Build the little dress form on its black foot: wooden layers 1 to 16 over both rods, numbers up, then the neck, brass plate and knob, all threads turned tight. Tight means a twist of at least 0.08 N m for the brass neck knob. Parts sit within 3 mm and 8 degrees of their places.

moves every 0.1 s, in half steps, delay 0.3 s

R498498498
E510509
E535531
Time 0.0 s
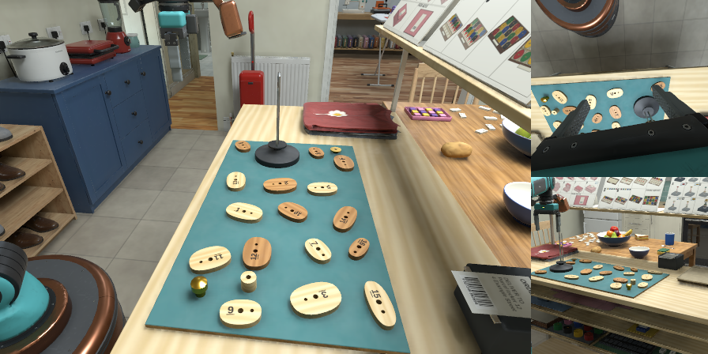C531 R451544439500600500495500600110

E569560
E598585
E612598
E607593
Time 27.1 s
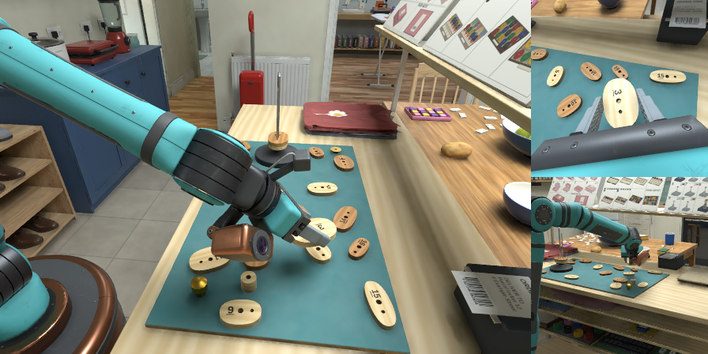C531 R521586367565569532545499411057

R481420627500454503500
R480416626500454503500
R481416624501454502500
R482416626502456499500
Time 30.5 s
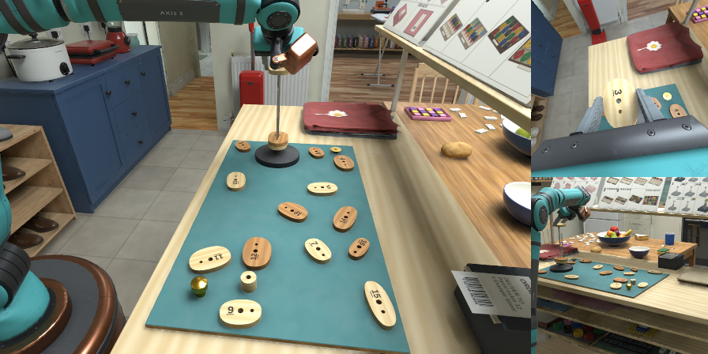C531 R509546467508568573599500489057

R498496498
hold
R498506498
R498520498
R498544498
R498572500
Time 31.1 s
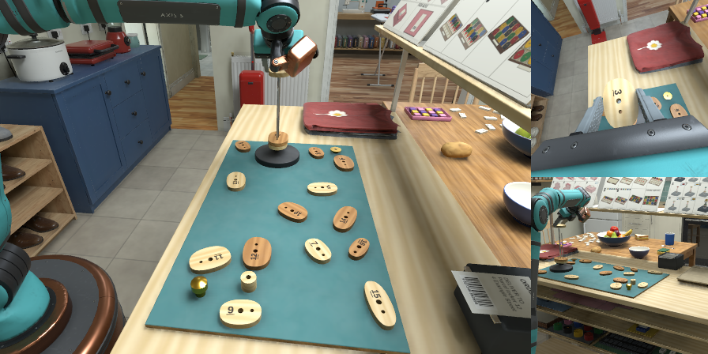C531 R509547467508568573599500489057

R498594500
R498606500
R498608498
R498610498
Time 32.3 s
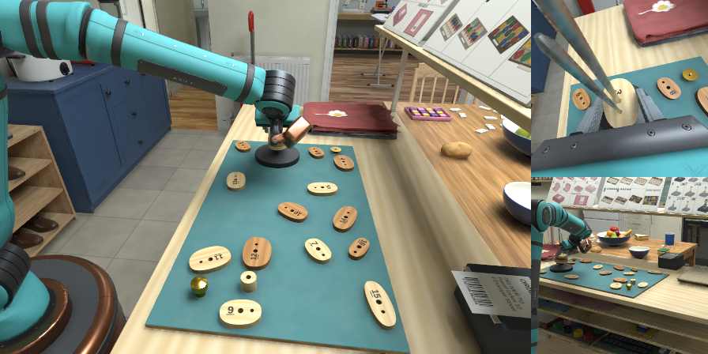C531 R509592467508568573599500489057

hold
hold
hold
hold
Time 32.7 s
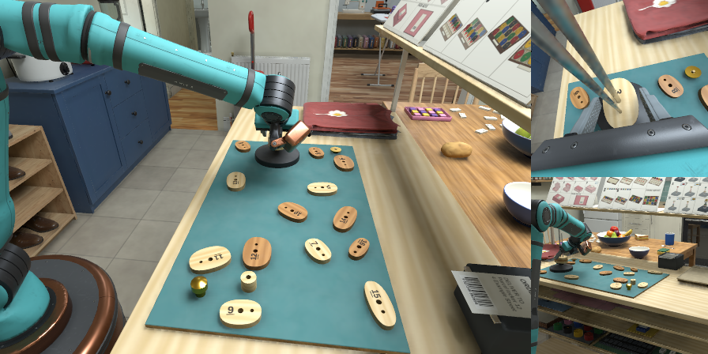C531 R509593467508568573599500489068

R500480482500498500500
R506466460498498500500
R526462435498494500500
R548474422496492499500
R580496426496488501500
R606514441494488501500
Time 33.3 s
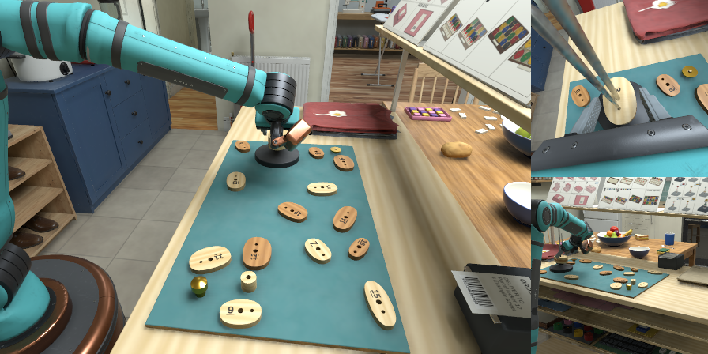C531 R510588461507569572600500491068

R624524471494488501500
R630528495496488499500
R629532514496490499500
R621536521496492499500
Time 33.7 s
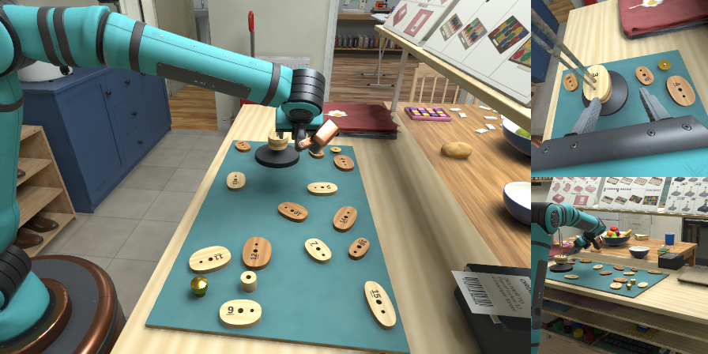C531 R529590449501572570600500499068

R594534522498494499500
R562530516
R529516508
R509504503
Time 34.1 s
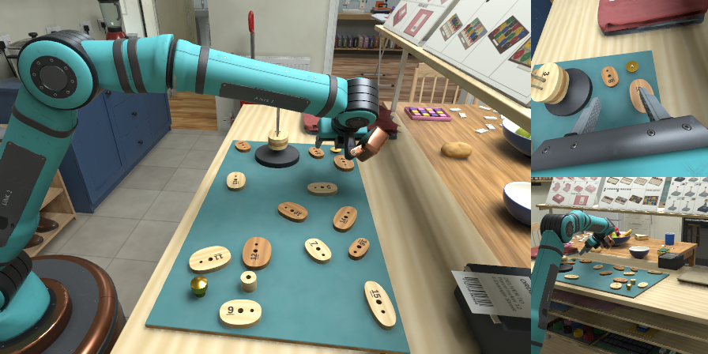C531 R550596451497573568600500505068

hold
hold
hold
R498518506
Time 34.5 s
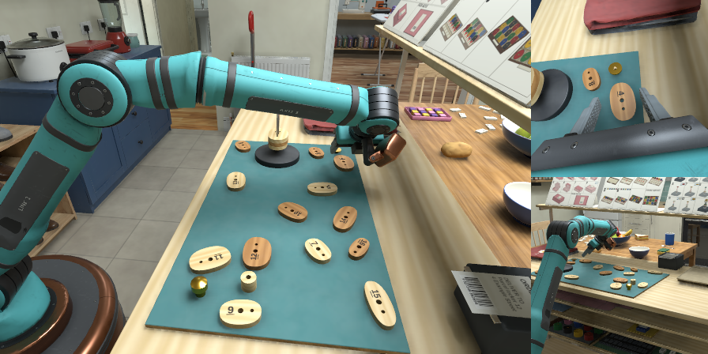C531 R556599453496573568600500505068

R498536512
R498546512
R498538506
R497524501
R498514499
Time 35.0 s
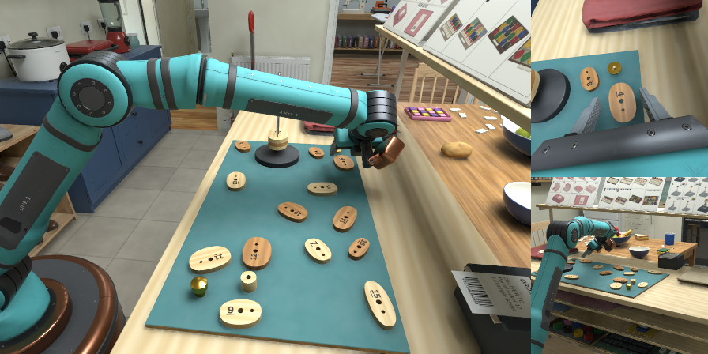C531 R556604455496573568600500505068

R498506499
hold
hold
R498496499500500500475
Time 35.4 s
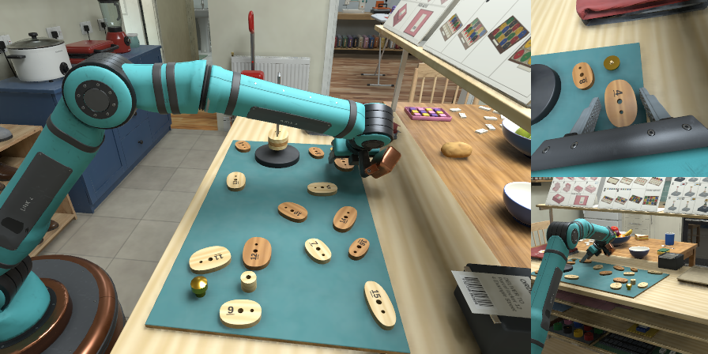C531 R556609455496573568600500505068

hold
hold
hold
hold
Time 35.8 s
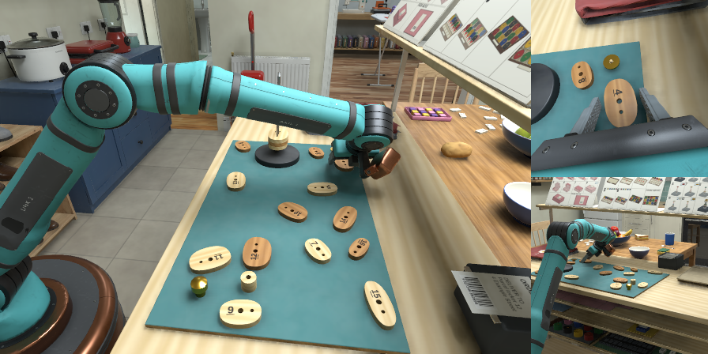C531 R556609455496573568600500505053

hold
R492474499
R485448499
R468412500500502500500
R453392501
R444378503500506500500
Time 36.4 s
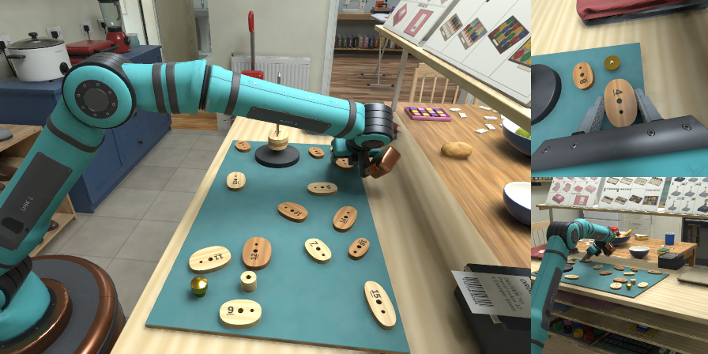C531 R555605455496573568600500505053

R442374504500508500500
R439374506500510500500
R439374509500510500500
R437374512500510500500
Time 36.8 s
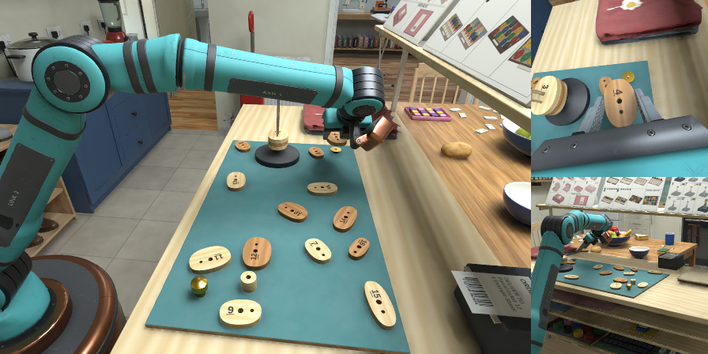C531 R546584456499573568600500501053

R434378516500510500500
R426384520500510500500
R417394523500510500500
R403414528
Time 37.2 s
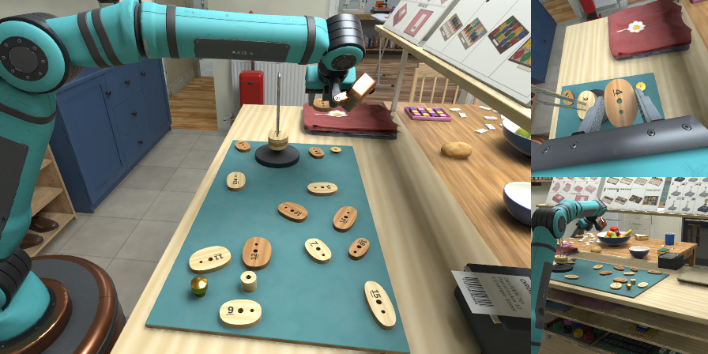C531 R534561458504573568600500495053

R397440532
R412474528
R436498520
R466508509
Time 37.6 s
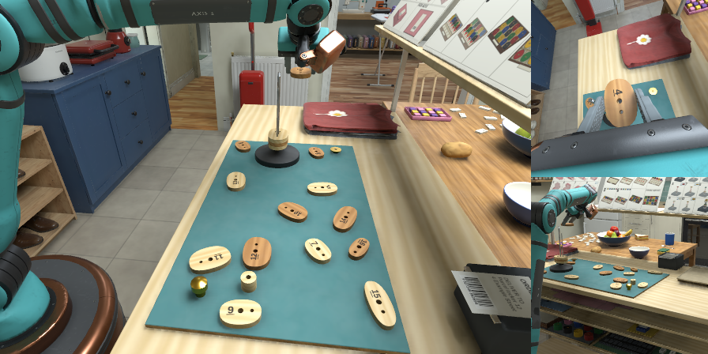C531 R517544464507573568599500490053

hold
hold
hold
hold
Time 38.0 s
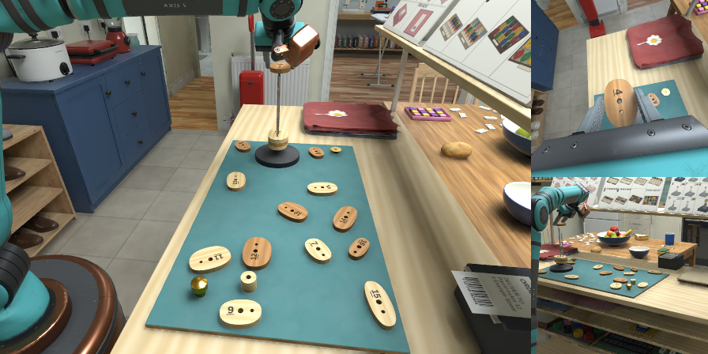C531 R509544466506573568600500490053

hold
R498500502
R495504503
R495508503
R496510501
R498508500
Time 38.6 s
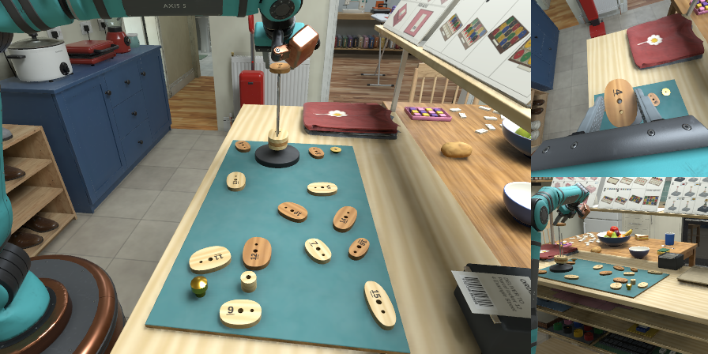C531 R509545467506573568600500490053

hold
hold
R498496498500502498500
hold
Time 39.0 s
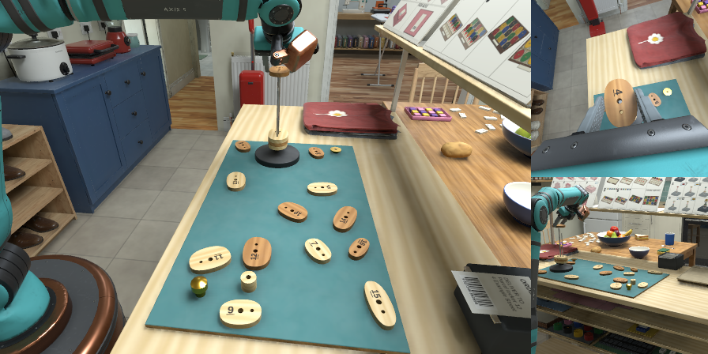C531 R509547467506573568600500490053

hold
hold
R498512500
R498530500
R498556500
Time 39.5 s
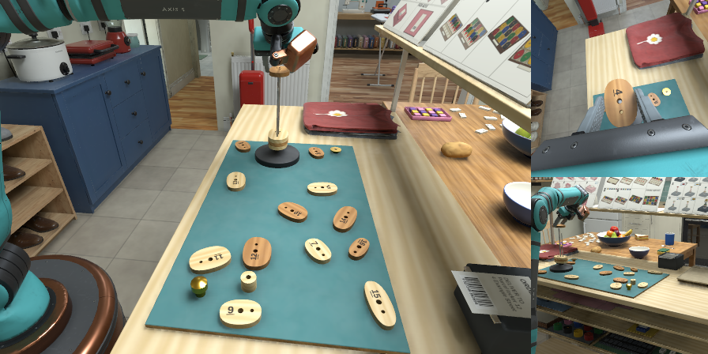C531 R509547467508573568599500489053

R496578497
R498594498
R498602498
R498606498
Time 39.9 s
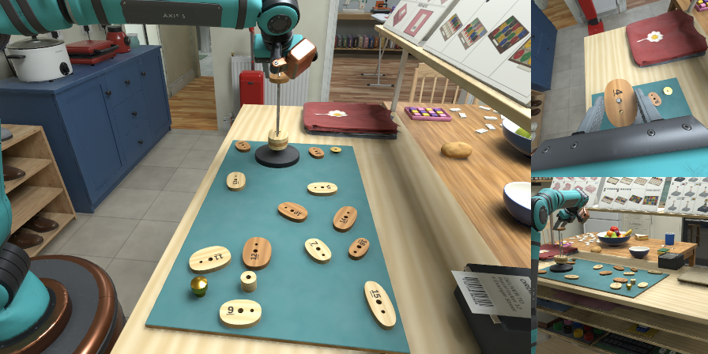C531 R509557467507573568599500489053

R496604497
R496592497
R498576500
R498552500
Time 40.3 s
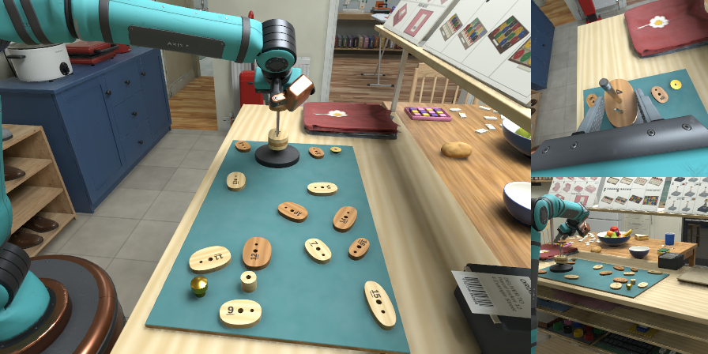C531 R509575467507573568599500489053

R498532500
R498516498
R498506498500500500511
hold
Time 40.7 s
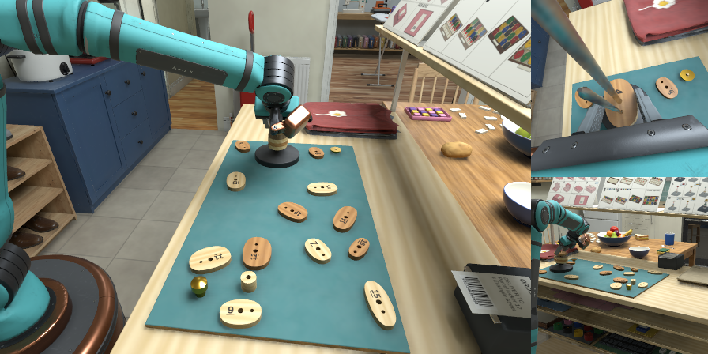C531 R508588467507573568599500489053

hold
hold
hold
hold
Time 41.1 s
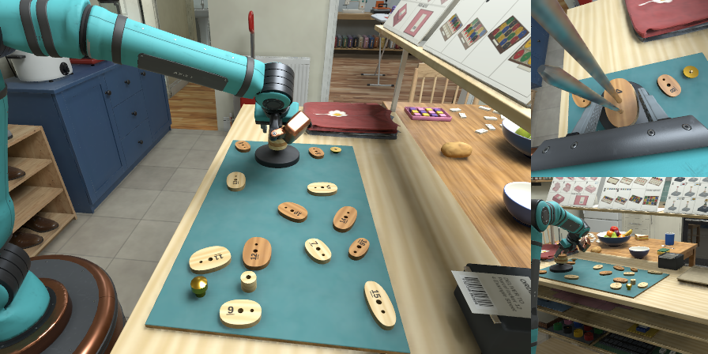C531 R508590467507573568599500489064

R499486482500504500500
R498476459500512500500
R504472434496532501500
R515478417492550503500
R531490408490564503500
R547504399490572504500
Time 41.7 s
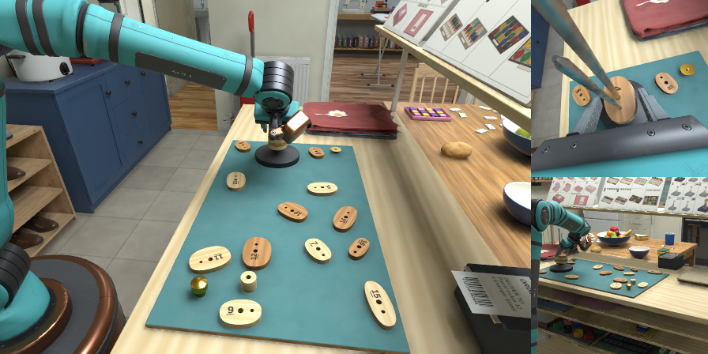C531 R509588462511573567599500484064

R561518400494576503500
R570528404500576498500
R573532409504576492500
R570532417507574487500
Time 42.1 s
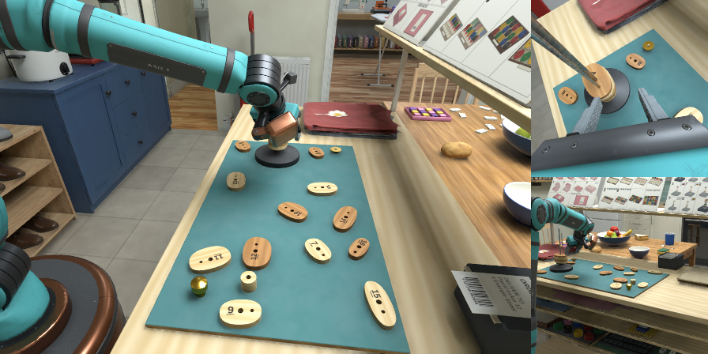C531 R515587445534578553584501445064

R560530429507570483500
R548528437507562483500
R532526454503546487500
R518526467501530491500
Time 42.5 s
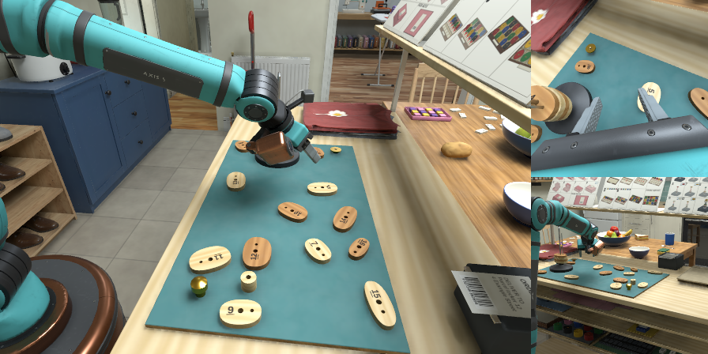C531 R529593428559574533548500412064

R507518481500516496500
hold
hold
hold
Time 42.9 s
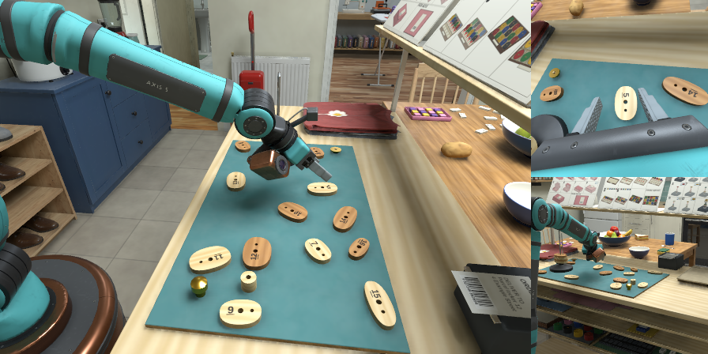C531 R535599419571568516522500402064

R504518502
R510538503
R510546503
R506536501
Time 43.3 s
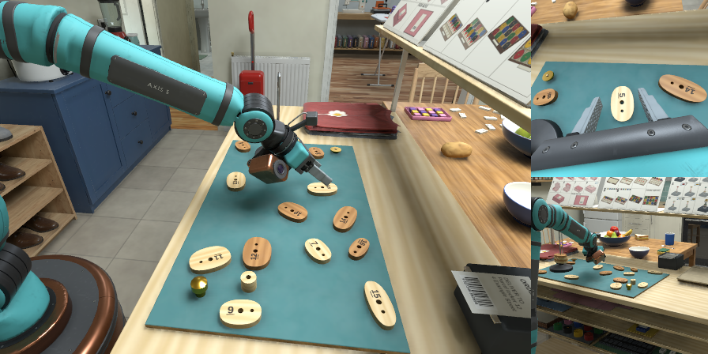C531 R535599419572568515521500402064

R500524500
R498516499
hold
R498500499
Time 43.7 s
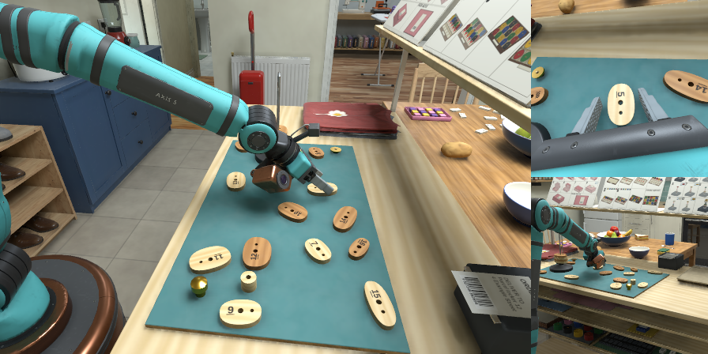C531 R537607419571568515521500402064

hold
R498498499500500500474
hold
hold
